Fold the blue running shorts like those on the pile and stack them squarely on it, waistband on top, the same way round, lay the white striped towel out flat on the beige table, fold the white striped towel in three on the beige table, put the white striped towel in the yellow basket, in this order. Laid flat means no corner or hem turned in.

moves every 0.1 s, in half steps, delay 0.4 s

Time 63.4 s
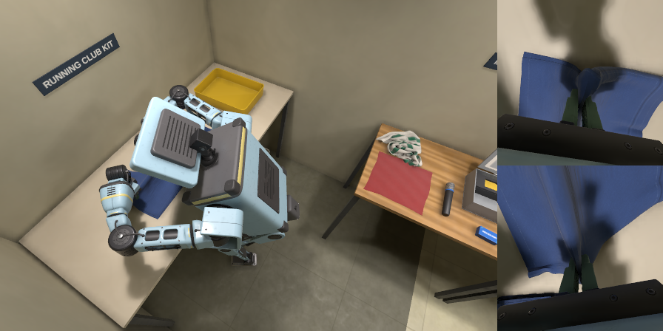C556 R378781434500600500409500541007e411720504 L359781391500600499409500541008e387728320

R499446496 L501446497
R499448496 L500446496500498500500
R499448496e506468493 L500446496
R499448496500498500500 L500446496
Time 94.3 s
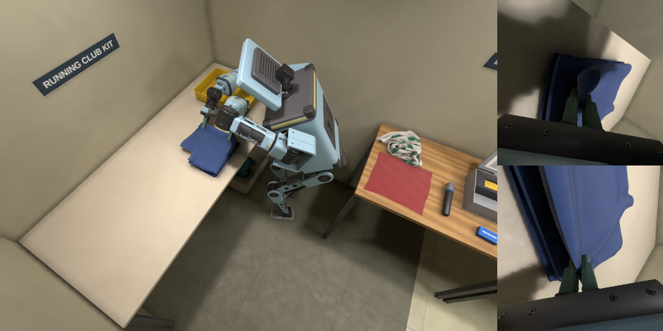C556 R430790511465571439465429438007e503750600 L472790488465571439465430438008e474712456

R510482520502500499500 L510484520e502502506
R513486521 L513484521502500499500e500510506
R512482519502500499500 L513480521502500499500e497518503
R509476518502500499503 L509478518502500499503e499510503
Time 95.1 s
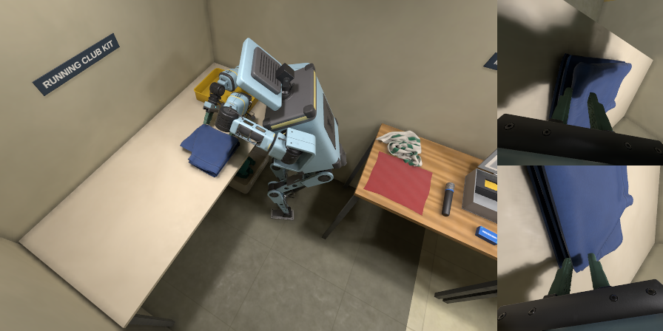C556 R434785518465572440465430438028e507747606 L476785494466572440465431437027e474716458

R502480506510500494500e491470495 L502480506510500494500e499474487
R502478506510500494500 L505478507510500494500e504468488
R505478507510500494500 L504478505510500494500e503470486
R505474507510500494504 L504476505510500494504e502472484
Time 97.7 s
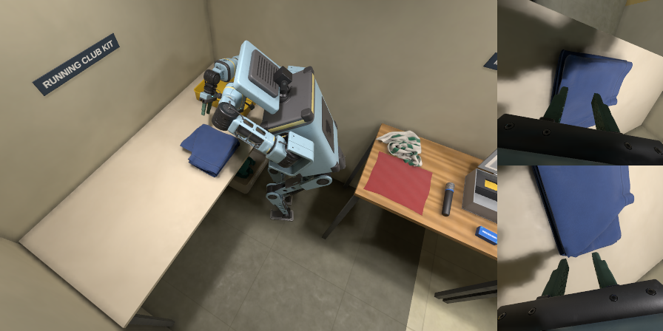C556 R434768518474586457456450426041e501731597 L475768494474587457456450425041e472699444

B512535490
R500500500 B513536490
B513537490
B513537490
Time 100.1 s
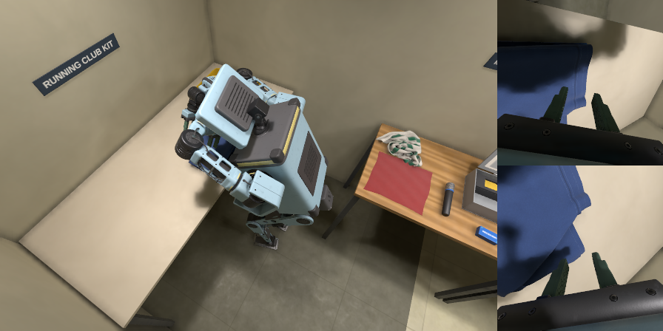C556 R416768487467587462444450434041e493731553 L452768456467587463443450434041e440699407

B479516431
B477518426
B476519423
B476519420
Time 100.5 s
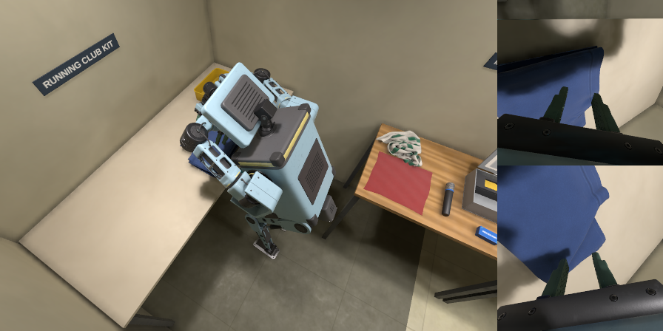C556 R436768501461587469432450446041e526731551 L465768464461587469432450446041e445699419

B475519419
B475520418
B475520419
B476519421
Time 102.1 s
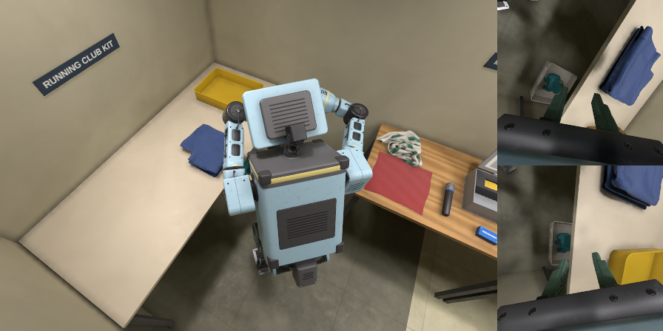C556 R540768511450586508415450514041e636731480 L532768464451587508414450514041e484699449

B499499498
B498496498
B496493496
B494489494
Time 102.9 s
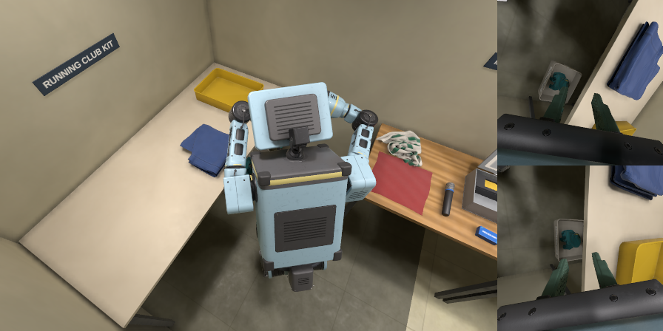C556 R551768507451587512416450520041e645731467 L540768461452587512416450520041e491699450

B486475485
B485472484
B483470483
B482468482
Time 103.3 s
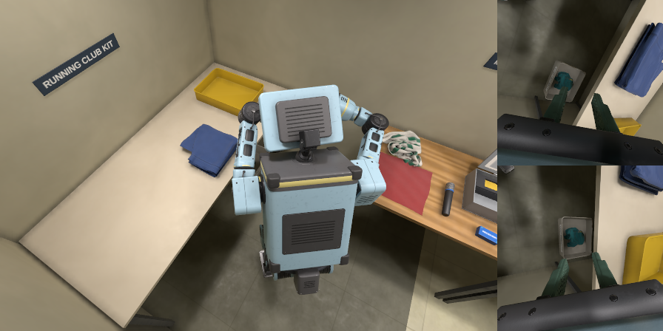C556 R564768504452587513417450523041e656731462 L552768458452587513416450523041e502699448

B481466480
B481465479
B480464479
B479462479
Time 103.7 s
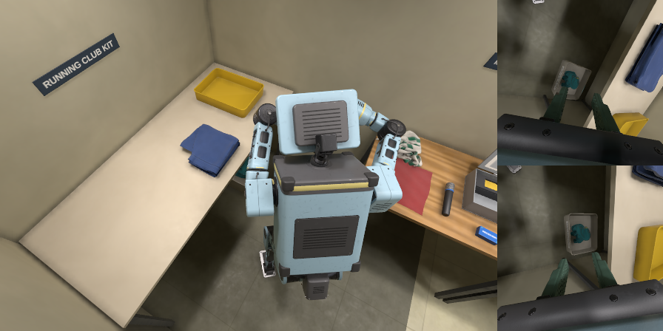C556 R587768497453587516418450528041e679731448 L572768452453587516418450528041e523699445

B478461478
B479462478
B478462477
B478462478
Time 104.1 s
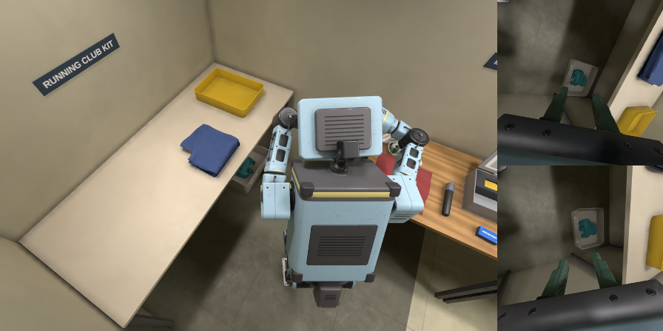C556 R613768488454587519420450533041e701731433 L595768444454587519420450533041e546699440

B479462478
B480462479
B480464479
B480465480
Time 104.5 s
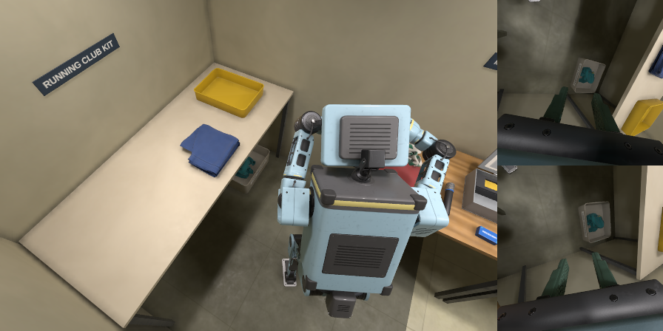C556 R636768477455587522422450538041e718731420 L615768435455587522422450538041e563699434

B481467481
B482468482
B484470482
B485473484
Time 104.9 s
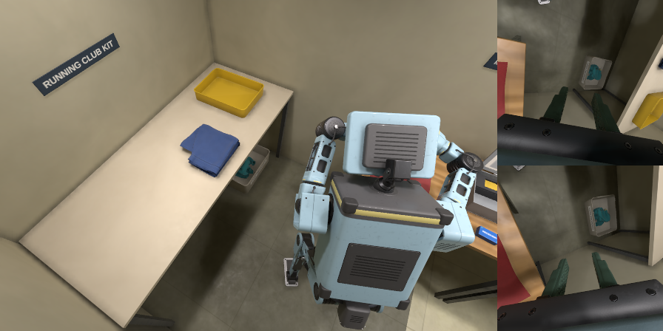C556 R663768463456586525425450543041e743731397 L639768422457587525425450543041e590699424

B486475486
B488477487
B489480488
B491483490
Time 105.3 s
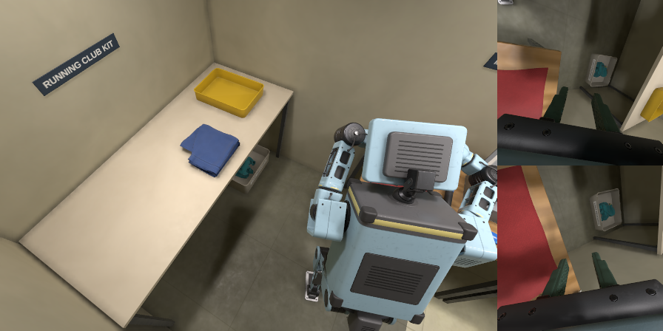C556 R680768453458586527427450547041e755731385 L655768413458587527427450547041e604699418

B493486493
B494490494
B496493496
B498496498
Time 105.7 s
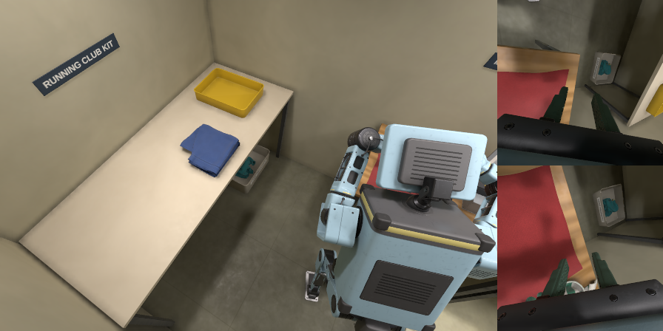C556 R694768444459586529429450549041e767731373 L667768405459587529429450550041e617699412

B501497499
B508494500
B518487500
B528479500
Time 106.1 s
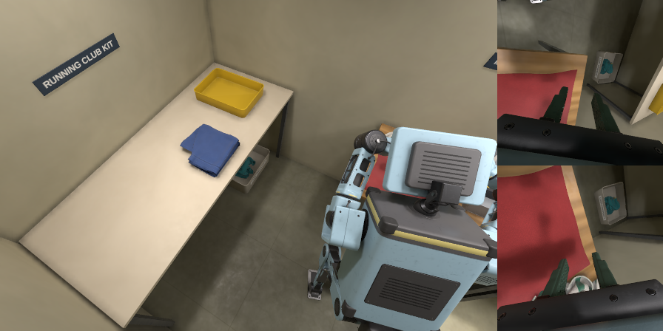C556 R699768440459586529430450550041e772731367 L672768401460587529430450551041e623699409

B536473500
B541469501
B543468501
B542468500
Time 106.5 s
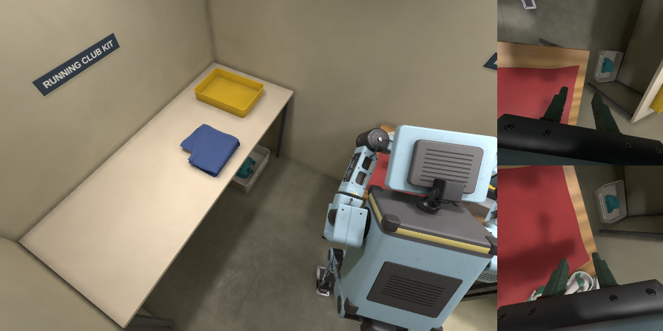C556 R705767445460587530430450550041e779731372 L678768406460587530429450551041e630699414

B539470500
B534474500
B526480500
B517488500
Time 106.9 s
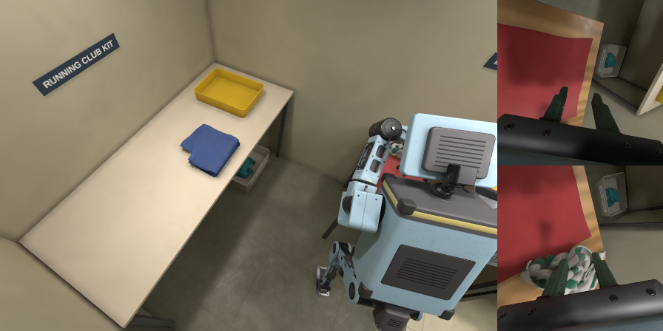C556 R721768458459587529430450550041e792731383 L694768420460587529429450551041e643699425

B507495500
hold
hold
hold
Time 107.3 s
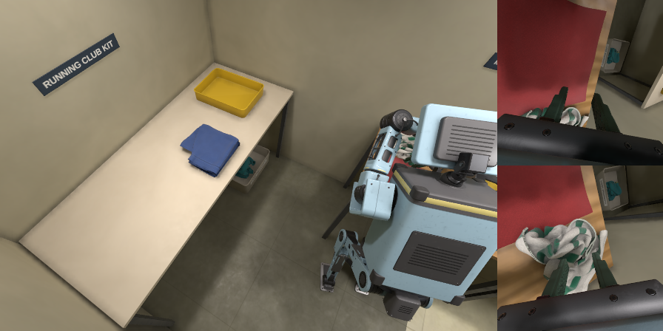C556 R736768469459586529430450551041e807731394 L708768431460587529430450551041e658699437

hold
hold
hold
hold
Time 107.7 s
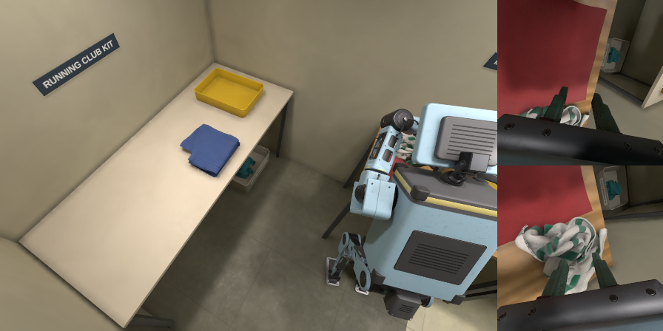C556 R735768469459587529430450550041e809731396 L708768430460587529429450551041e659699438

R503500501496508500500 L500500504497506497500
R508498503489516500500 L500498511492510497500
R511496506485522500500 L499498518487516494500
R513496506482526499500 L497498520484520493500
R511496506480530499500 L498498522484522492500
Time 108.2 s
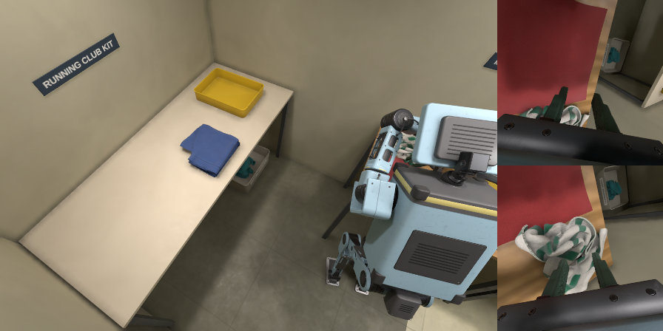C556 R736768469460587529430450551041e809731396 L708768431460587529430451551041e659699438

R511498506480530499500 L500498522484522492500
R514498507480530499500 L500498522484520492500
R512498508480530499500 L500498522484520492500
R511498506480530499500e484484513 L498500522486522493500
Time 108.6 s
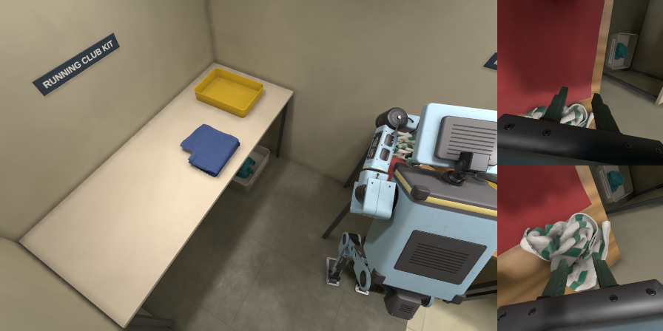C556 R738767470464590526439456566041e807729397 L708767434467591526434458562041e654701441

R511498506480530497500e482484514 L499500524486522493500
R511498506480530497500e483486511 L501500523484522492500
R509498507480530499500 L499498524484520492500
R510500509480530499500 L498498522484520492500
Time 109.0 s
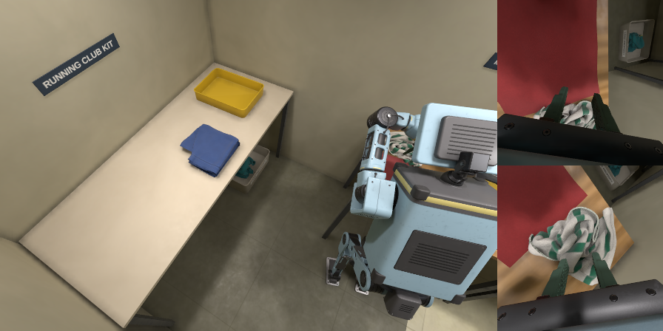C556 R741767472470593519458469586041e803726401 L708767439477596518444472578041e645704446

R511502506480530499500 L500502522484522492500
R509500507480530499500 L501500523484522492500
R509498507480530499500 L499500524484522492500
R507498508480528499500 L499500524484520493500
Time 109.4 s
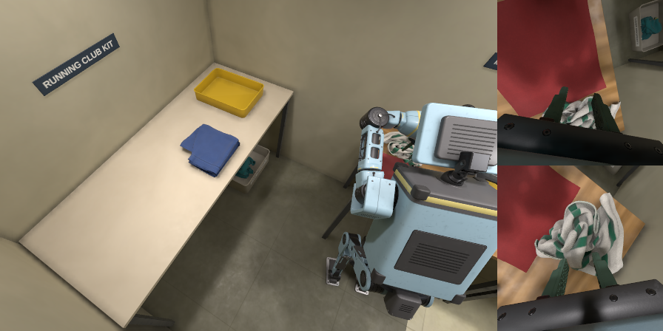C556 R743766473474596511479484596041e799724404 L708766445486598510457485589041e638708448

R508500510480530499500 L498500522484522493500
R507500508480530499500 L498500522484522492500
R509500507480530497500 L499500524484520492500
R507500508480530497500e473490513 L499500524484520492500
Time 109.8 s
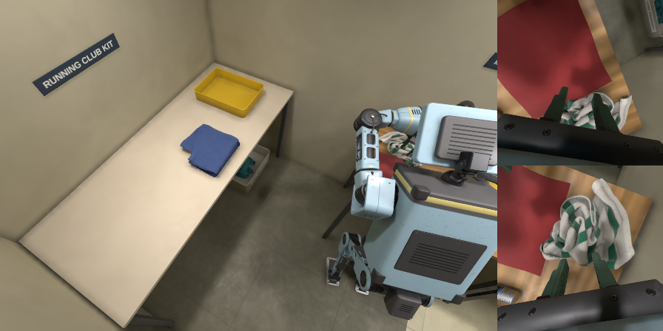C556 R745766475476597503499497600041e796723406 L708766449492600500470497595041e635712450

R507500508482530499500 L499500524485522491500
R508498510487530499500 L499500524489524494500
R507500512494530500500 L500500526494524496500
R506502515502532499500 L499500529499524496500
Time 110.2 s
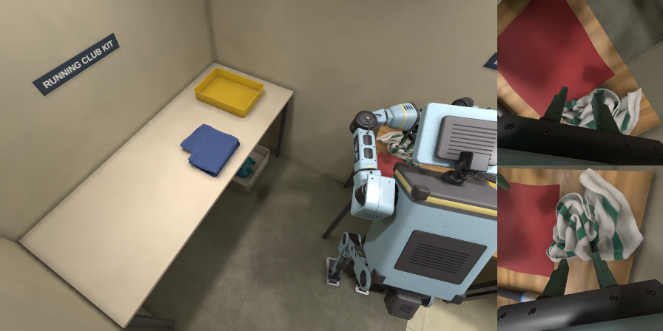C556 R747766476476597493522512597041e790723410 L708766454497599489486511598041e633716451

R505504517508534499500 L498502531503526497500
R503506518513534499500 L498504531506526498500
R504508520513534499500 L499506530504526499500
R503508523510534498500 L498508533504526499500
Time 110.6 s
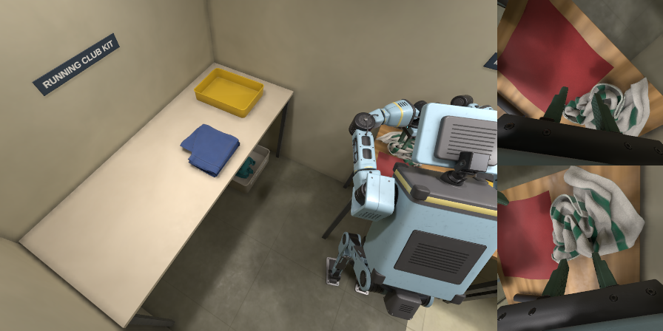C556 R749766479474596490546522586041e787722411 L707766461499598481506519598041e634720452

R503508523510534498500e512490493 L498508533505528496500
R501510523512534497500e513490490 L498510531505528496500
R501510523513534499500 L499510530506526498500
R499512524513534499500 L500512532506526498500
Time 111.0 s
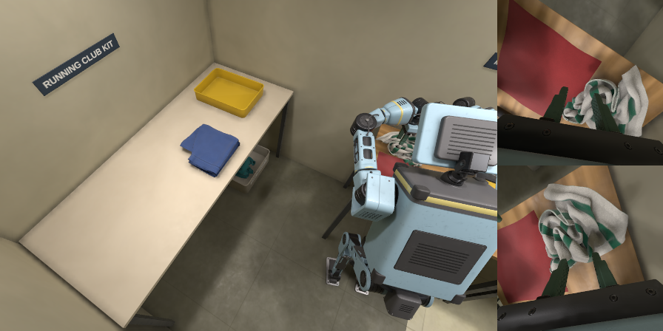C556 R750767483474596505567515573041e791723409 L707767468498599484526517595041e636721451

R499514524512534497500 L499512535506526498500
R497514525512534497500 L499512535506526498500
R495514526512534497500 L499514535505526496500
R497516525513534499500 L501516534505526496500
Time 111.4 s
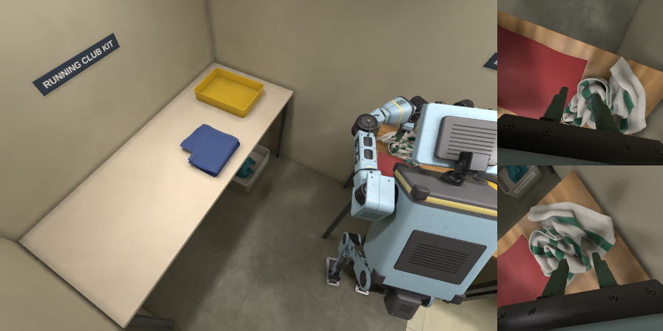C556 R750770488478596519584508554041e793722408 L707769475497599488545512588041e638723451

R497518525511534500500 L501516534504526499500
R498518527510534498500e483494511 L499516535504528499500
R496518527512534497500 L499516535506528498500
R494518528512534497500 L500516537506526498500
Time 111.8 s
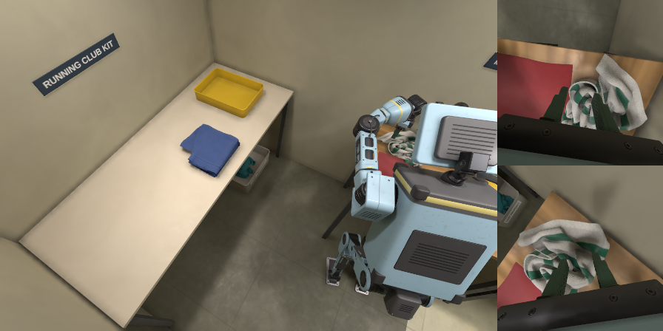C556 R749772493486594531594503534041e793722408 L707772481497600492560508579041e639724451

R495520526512534497500 L502516536505526496500
R496516523510532498500 L502516532505524496500
R497514520509526501500 L502514527504520499500
R498512516508520499500 L502510521504516499500
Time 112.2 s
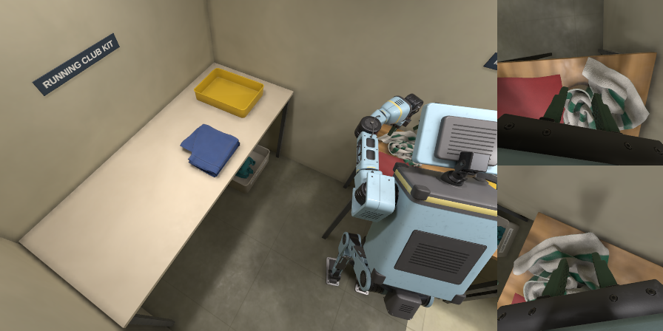C556 R749776499496591541600501509041e789721410 L707776489498600495576505565041e642726451

R500510511506516498500 L500508515504512499500
L499504509
R498500501
hold
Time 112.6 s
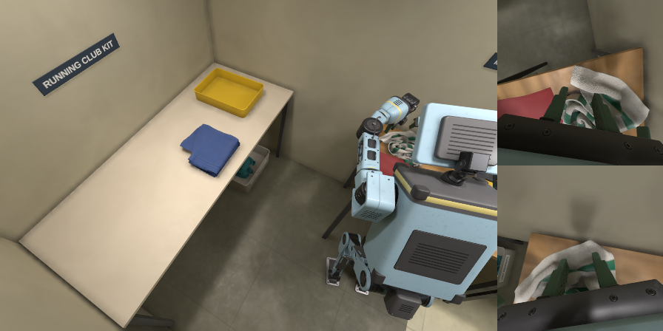C556 R748780505508588548599500484041e783723413 L707779497499600499587501550041e646728450

hold
L500510500
L500522500
L503534501
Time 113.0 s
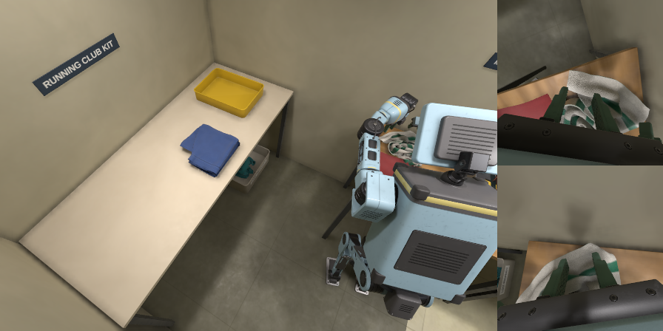C556 R747781506511587549598499478041e782723414 L707780498500600500589500546041e646728450

L503542501500500500503
L504546499
L502546499
L503544501
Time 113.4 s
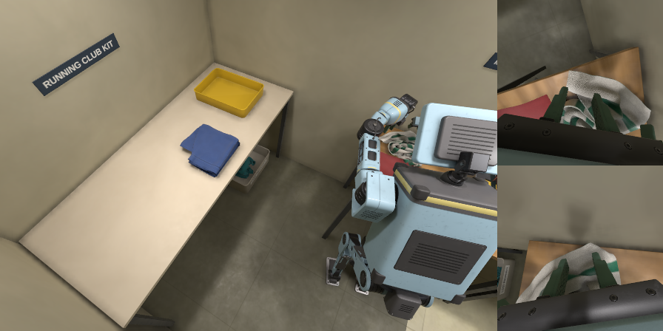C556 R747781506511587549598500479041e782723414 L707783498500600500589500546041e646730450

L503542501
L503532501
L500520500
L500512500
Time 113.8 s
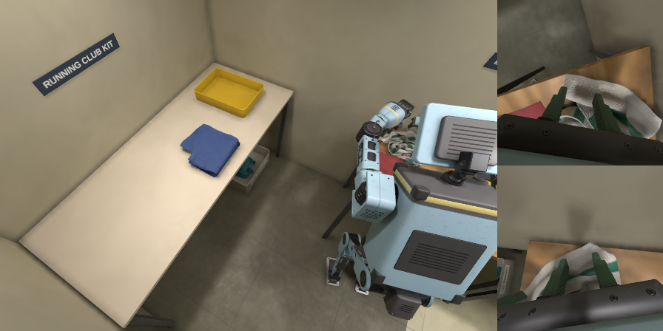C556 R747781506511587549598500479041e782723414 L708793498500600500589500546044e647736450

L500504500
hold
hold
hold
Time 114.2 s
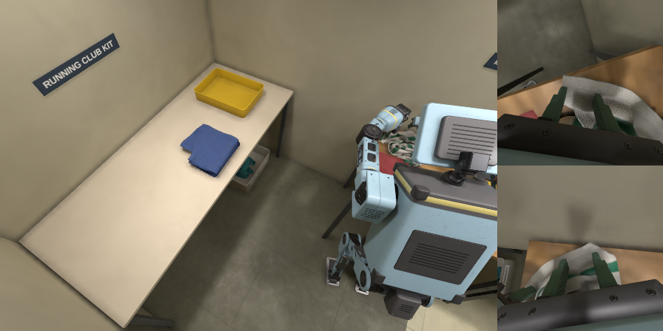C556 R747781506511587549598500479041e782723414 L708799498500600500589500546044e648738450

L500502500
L500504500498500501500
L500506500
L500506500
L500506500
L500506500
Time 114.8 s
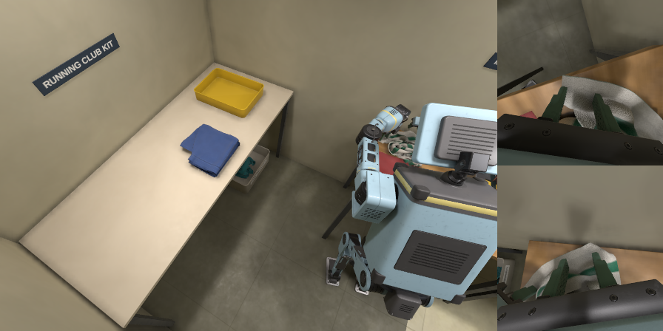C556 R747781506511587549598500479041e782723414 L708800498500600500589500546044e648738450

L500506500
L500506500
L500506500
hold
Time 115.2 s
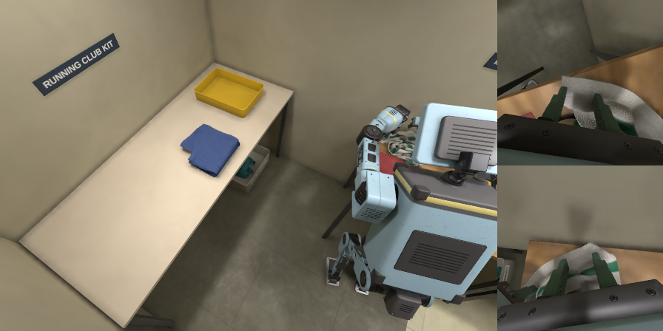C556 R747781505511587549598500479041e782723414 L708800498500600500589500547044e649739450

L500506500
hold
L500508500
L500508500500500500494
L503506501
L503506503501500502493
L506508504
L506508504498500501494
L506506504
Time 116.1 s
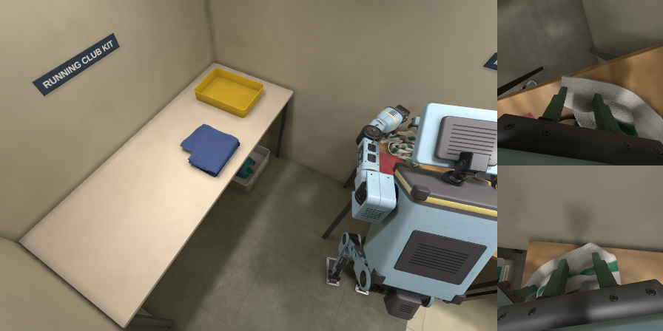C556 R747781505511587549598500479041e782723414 L708801498501600500589500546038e649739450

L505506502501500502494
L508508503
L506506504500500500493
L508506503
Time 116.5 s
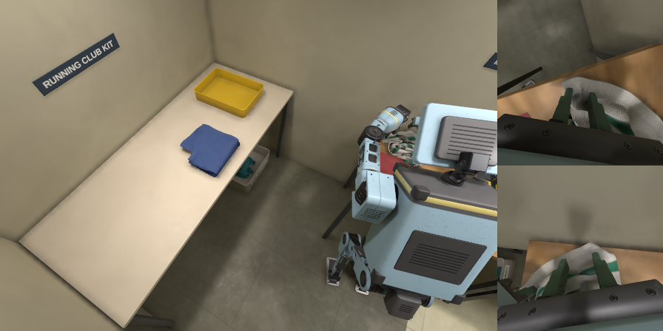C556 R747781505511587549598499479041e782723414 L710801499501600500589500546025e651739449

L507508501500500500495
L507508501
L506506504
L505508502
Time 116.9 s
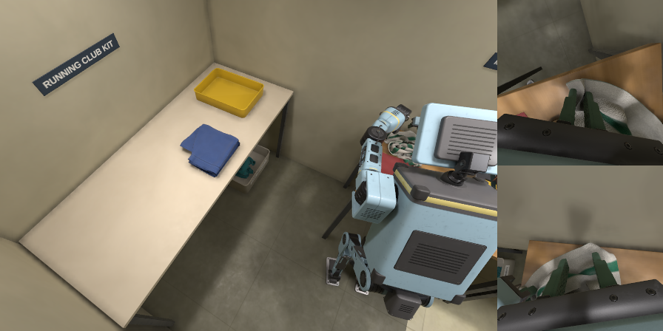C556 R747781505511587549598500479041e782723414 L711801500500600500589500546013e655739448

L504508500
hold
hold
hold
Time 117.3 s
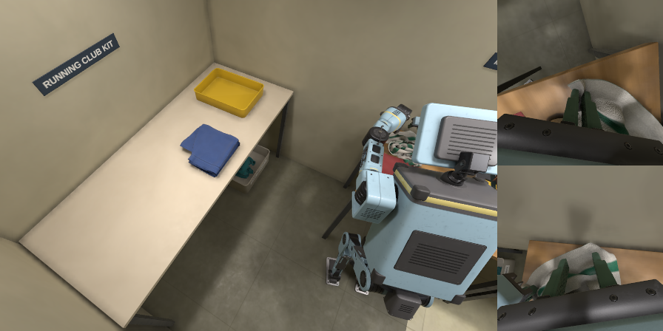C556 R747781505511587549598499479041e782723414 L712801500500600500589500546007e656740447

L502506499
hold
hold
hold
hold
hold
L502508499
hold
hold
hold
hold
hold
L500506500
hold
hold
L502508499
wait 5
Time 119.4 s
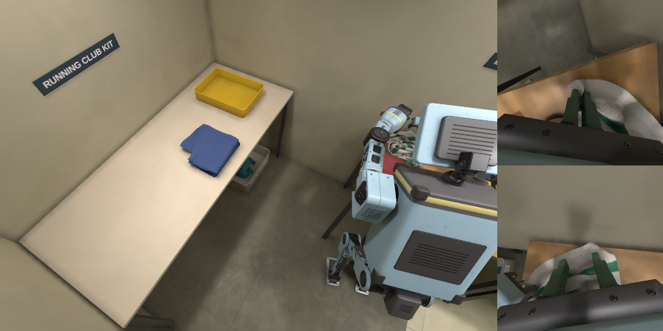C556 R747781505511587549598499479041e782723414 L712801501500600500589500546007e657740447

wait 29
L497498499
L493488499498502501500
L488480496498504501495
L483476494500504500500
L478480494500504500500
L475488493500506500500
L474494493500506500500
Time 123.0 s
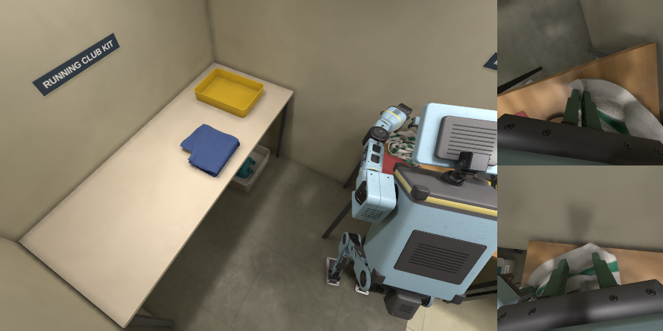C556 R747781506511587549598500479041e782723414 L711799500500600499589500545006e655738448

L469494493500506500500
L468494491500506500500
L466494490498506501500
L461494490498506501500
